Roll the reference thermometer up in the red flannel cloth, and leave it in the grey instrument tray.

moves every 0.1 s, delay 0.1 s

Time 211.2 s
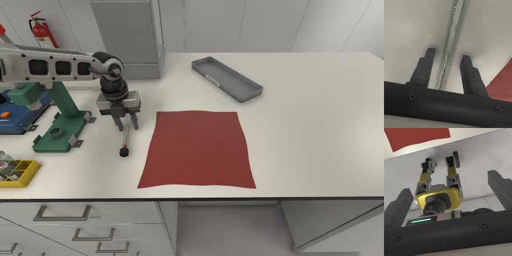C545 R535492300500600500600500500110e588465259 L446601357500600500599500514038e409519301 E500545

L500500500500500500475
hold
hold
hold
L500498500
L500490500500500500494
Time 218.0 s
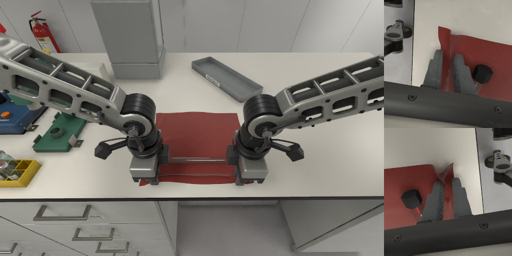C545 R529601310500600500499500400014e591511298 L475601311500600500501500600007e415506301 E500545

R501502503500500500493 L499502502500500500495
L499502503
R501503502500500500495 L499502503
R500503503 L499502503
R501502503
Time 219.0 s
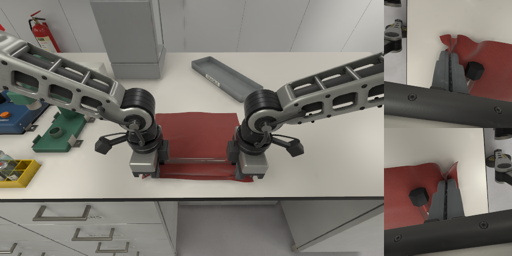C545 R530599312499600500499500400002e592509297 L475599313500600500502500600002e414505300 E500545

hold
hold
hold
R500501497 L500501496
R500501493 L500501492
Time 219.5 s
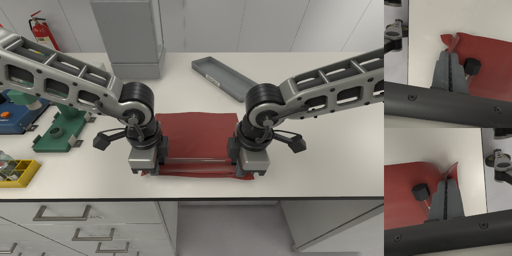C545 R530598312500600500499500400002e592509297 L475598313500600500501500600002e414505300 E500545

R500501491 L499501491
R500500492 L499500492
R500492501 L500492501
R501484512 L500484511
R501484520 L500484519
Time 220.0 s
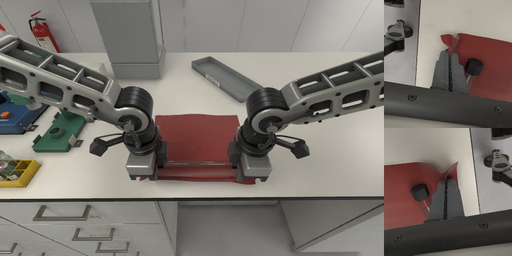C545 R530595310499600500499500400002e593507296 L475595311500600500502500600002e413503299 E500545

R500489523 L500489524e503496500
R500495526 L500495526
R501499527500500499500 L500499526
R501503526e491503506 L500503526
R500506525e492504506 L500506526
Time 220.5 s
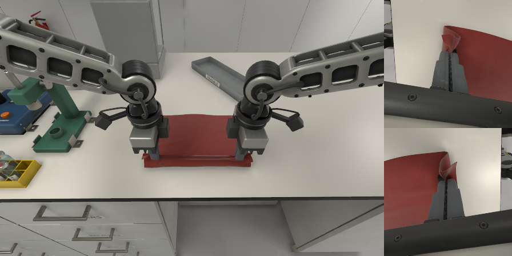C545 R530592324500600500499500400002e590508298 L475592325500600500502500600002e415504301 E500545

R500509523e493507506 L501509522
R501509519500500500518e492507506 L501509518500500500518
R501505511 L500505511
R500500503 L500500503
L500498500
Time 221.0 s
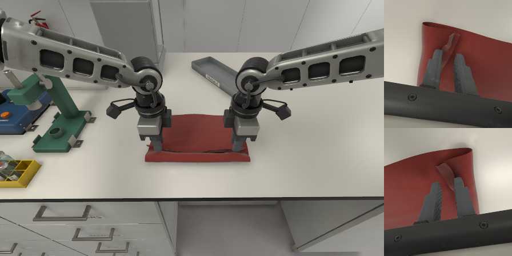C545 R530595333500600499499499400020e587511300 L475595334500600499502501600020e418508303 E500545

hold
hold
hold
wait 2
R500488507 L500489507
R500477516500500500505 L500478516500500500505
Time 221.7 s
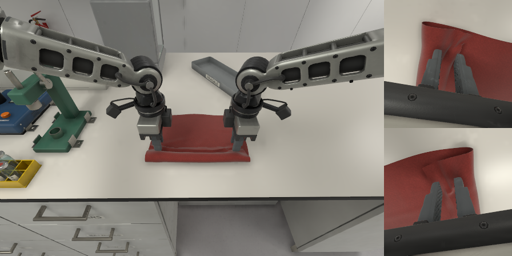C545 R530593334500600500499500400020e587510300 L475593335500600500502500600020e418507303 E500545

R500478530 L501477530
R500484543500500500503 L501484543500500501503
R501493551 L501493551
R501499553500500500503 L501500553500500500503
R501505548 L501505548
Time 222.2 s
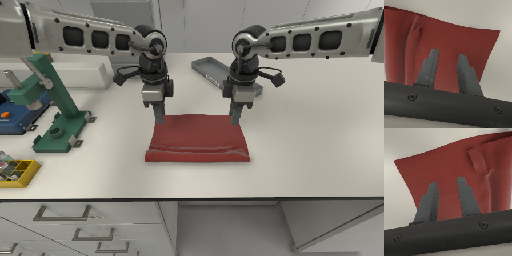C545 R530586357500600499499499400031e576513305 L475586358500600499501501600031e428512307 E500545

R500510542 L501509542
R500514531 L501514532
R500515521 L500516521
R500510511 L500510510
hold
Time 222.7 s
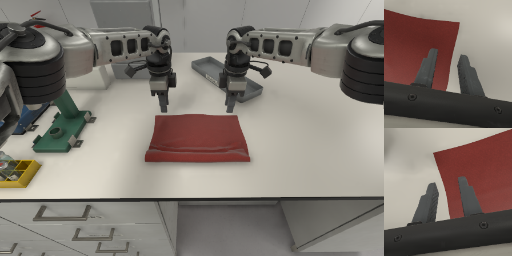C545 R530592372500600499499499400031e562523309 L475592373500600499501501600031e444524310 E500545

hold
hold
R501508498 L500508498
R500516496 L500516495
R500520495 L500520495
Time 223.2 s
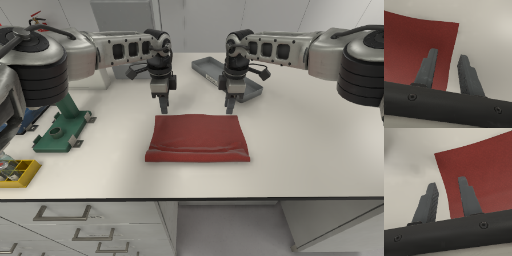C545 R531595371500600500499500400031e563524309 L476595372500600500501500600031e442525310 E500545

R500519497 L500518497
R500515498 L500515498
R500510499500500500493 L500511498500500500493
R500505499 L500506499
R500502498500500500490 L499502498500500500490
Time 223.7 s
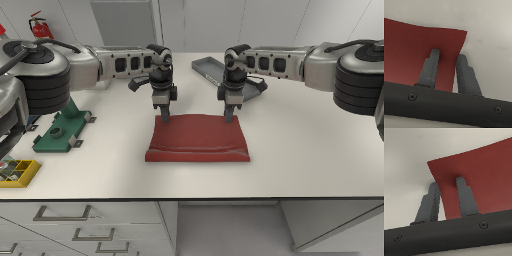C545 R531602371500600500499500400024e563528309 L476602371500600500501500600024e442528310 E500545

R500502497 L499502497
R500502498500500500492 L499502498500500500492
R500502497500500500492 L500502498
R500502497499500500495 L500502497500500500495
L500502497
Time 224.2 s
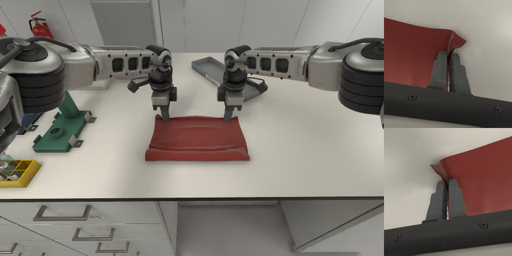C545 R530602369500600500499500400002e565527309 L476602369500600501501499600001e440527310 E500545

R500502498 L499502498
R500502497 L499502497
R500502497 L500502497
R500500498 L500500498
R501497499 L500496499
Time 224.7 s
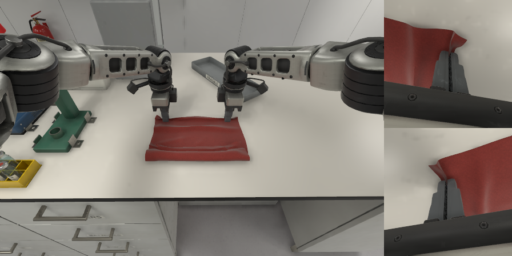C545 R530601368500600500499500400001e566526309 L476601368500600501501499600001e438526310 E500545

R501491498 L500491499
R500488498 L500488498
R500491499 L499492498e500491501
Re500495499
hold
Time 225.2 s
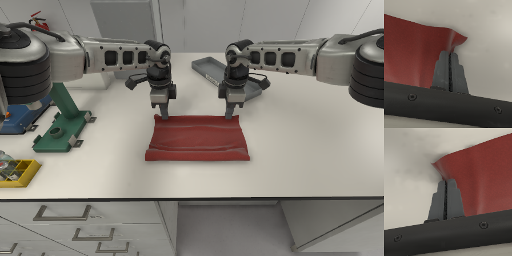C545 R530597368500600500499500400001e567523308 L475598368500600500501500600001e437522309 E500545

hold
L500499500
R500500500
hold
R500495496 L500494497
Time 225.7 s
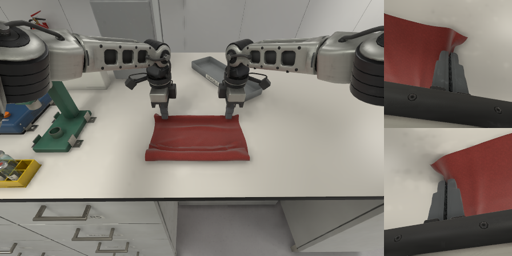C545 R531597368500600500499500400001e567523308 L475597368500600500501500600001e437522309 E500545

R500484490 L500484491
R500475481 L500476480
R499474469 L500474469
R500477460 L499477461499500500500
R500482455 L499482456
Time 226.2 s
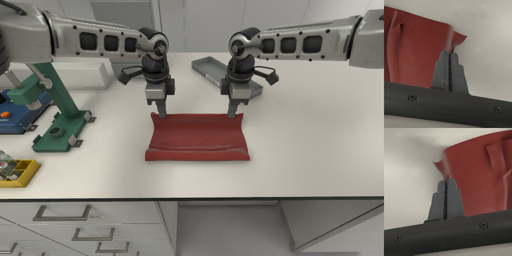C545 R530586355500600500499500400001e578512304 L475586355500600501501499600001e426510306 E500545

R499487453e524479485 L499487453
R499491453 L499491452
R500495452 L499495452
R500499452 L500499452
R499502452 L499502452e489487490
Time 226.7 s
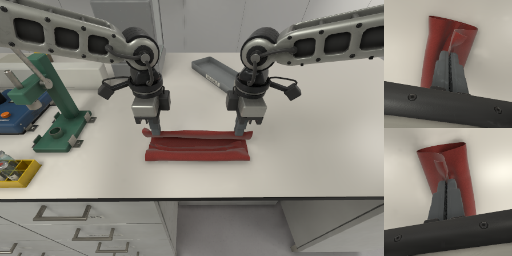C545 R530582329500600500499500400001e590504296 L475582329500600501501499600001e415501299 E500545

R499506452 L499506452
R500511453 L499511454
R500516455e504499496 L499516455
R500520460 L499520459
R499524465 L500524465
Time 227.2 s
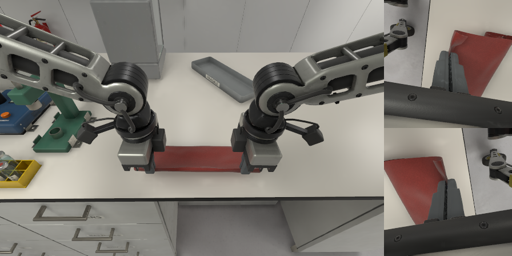C545 R530589304500600500499500400001e594503293 L474588304500600500501500600001e412498297 E500545

R500525472 L500525473e510506508
R500523481 L500523482
R500515490500500500520 L500515489500500500520
R500505496
hold
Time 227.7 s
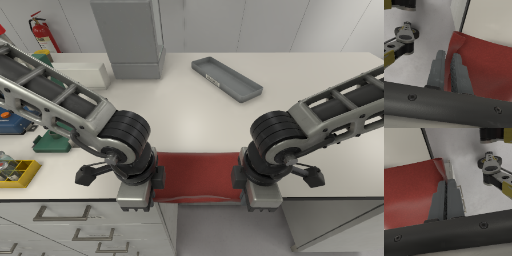C545 R530598295500600500499500400002e592507296 L474598295500600500501500600021e416502300 E500545

hold
L500499501
hold
hold
hold
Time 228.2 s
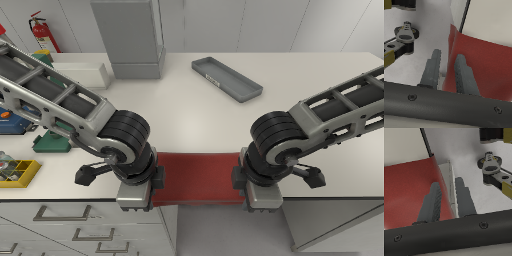C545 R530598295500600500499500400021e592507296 L474598295500600500501500600021e416501300 E500545

hold
hold
R496489504500500500503 L493490500500499500503
R491477510500500500510 L483479502500498500509
R482474519 L473475504500495500500e462492475
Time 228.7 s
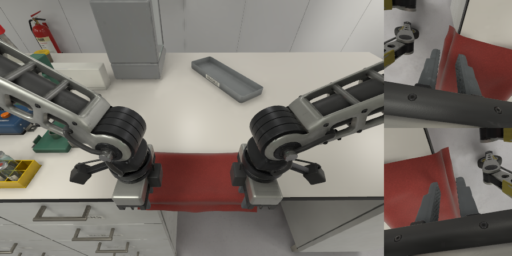C545 R528593297500600500499500400032e591505296 L471594296500600500500500600030e410499296 E500545

R475478527500500500508 L466477507500491500509e454502470
R470483533 L462481509500489500500e452512467
R468488536500500500509 L460484510500488500510e456518465
R467493537 L460487510499487500500e460523464
R467497536500500500506 L460490510499486501508e466520465
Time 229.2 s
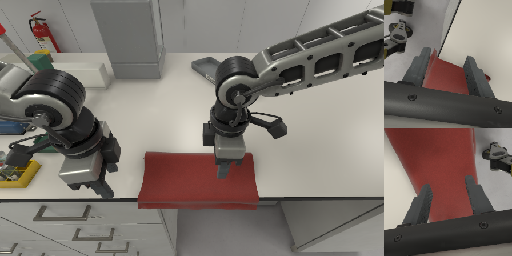C545 R512585315500600500499500400049e577503302 L451583300501600500479500598049e385506277 E500545

R469501534 L462492510500487501500e477513469
R474505530501500500503 L467492510500489501504e482510473
R481509522 L474493507500491501500e486512479
R487511515 L480494506500493501500e490511485
R494508508 L488497503500496500500e495506491
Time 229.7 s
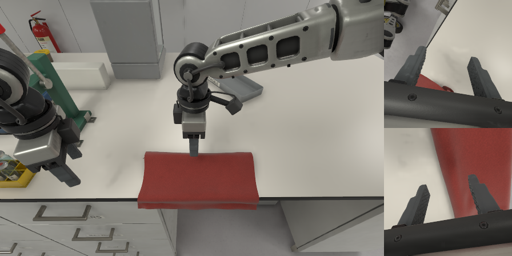C545 R499588329501600500498500400058e563508307 L434579305500600500460500592061e376513263 E500545

R498504503 Le499502497
hold
L501500500500500501500
hold
hold
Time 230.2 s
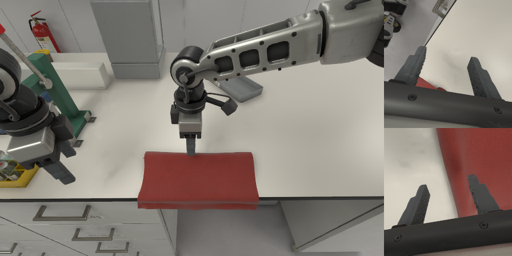C545 R498588329500600500498500400058e562509307 L433579305500600500459500591061e375513263 E500545

R500494493 L510497497498496499500
R500491487 L518494495495493497500
R501501491 L513492496494492497500
R500516498 L505492499494491497500
R499523501 L500493500494491496500
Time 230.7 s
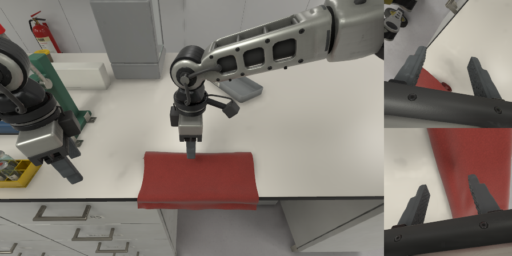C545 R498589326500600500498500400058e563509307 L438575304504600492448509585061e377511266 E500545

R500523501 L500493500494492496500
R500520501 L501492500495492496500
R500517501 L501492500495491496500
R500513500 L500492499495491496500
R500509500500500501482 L500492500495492496500
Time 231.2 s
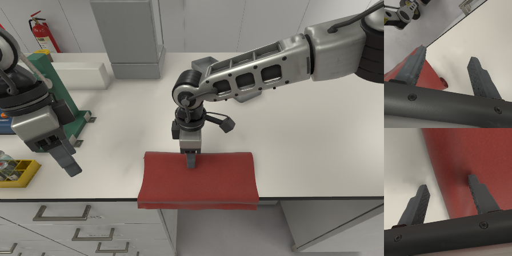C545 R498600326500600500498500400058e561515308 L438571303514598483437522574061e377511265 E500545

L500493500495492495500
R501501498500500500462 L500493500495491495500
R500500497 L500493499495491495500
R500500498500500500490e497497500 L501492500496492495500
R500500498 L501492500496492495500
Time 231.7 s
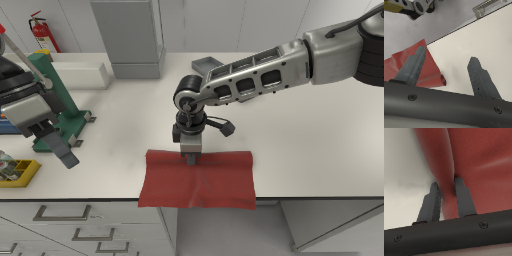C545 R498601326500600500498500400021e561515308 L438567303526594478428534561061e375513262 E500545

L500492500496491495500
R500499499 L500493500496491495500
R500497500 L501493500496492495500
R500492500 L501492500496492494500
R500485500 L500492500497492494500
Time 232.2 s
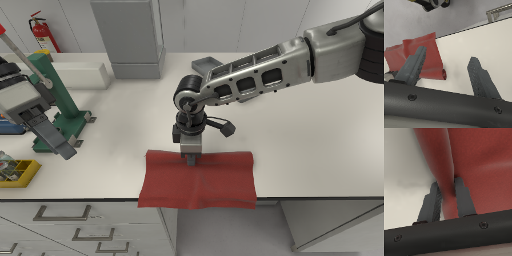C545 R498599325500600500498500400021e562514308 L439563303539589476424546545061e373515259 E500545

R499476500 L500492500497492494500
R500469500 L501492500497491494500
R500465501 L501493500497491494500
R500467500 L500493500498492495500
R500480500 L500496500499495497500
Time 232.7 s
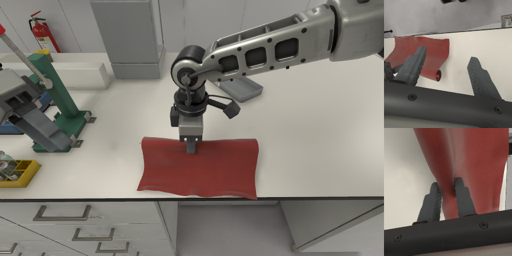C545 R498583325499600500498500400021e564506306 L439559303552583479423556530061e372518254 E500545

hold
hold
R500500500 L500500500
hold
R500497499 L500500500499500499500
R499486499496504500500 L500499500498499495500
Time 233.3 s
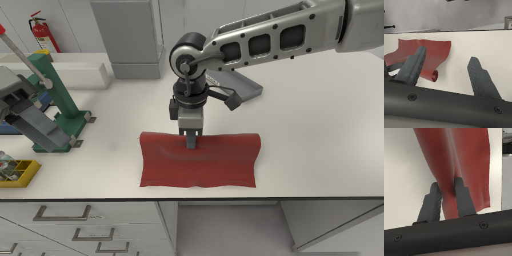C545 R498582325500600500498500400021e565505306 L439558303554582480423557529061e371518253 E500545

R499474498491508500500 L501498500497497491500
R498468497487512501500 L501497500496495487500
R497468496483515502500 L502497500495494485500
R496472495481517504500 L503496501495494483500
R496476495480518506500 L504496501495494482500
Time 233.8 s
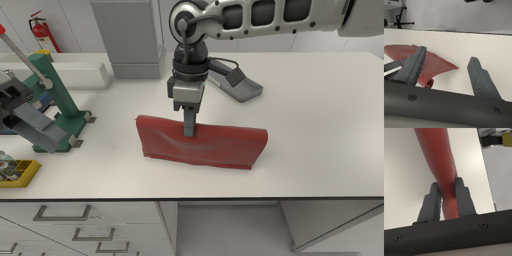C545 R497567324495597478478477405021e565504305 L440557303571567479436574519061e370522249 E500545

R496480495479519508500e509508501 L505496501495494481500
R495483495479520509500 L507496501496494481500
R495485495480521510500 L508496502497494481500
R494487496480521513500 L508496502497494481500
R495489496481521515500 L510496502497494482500
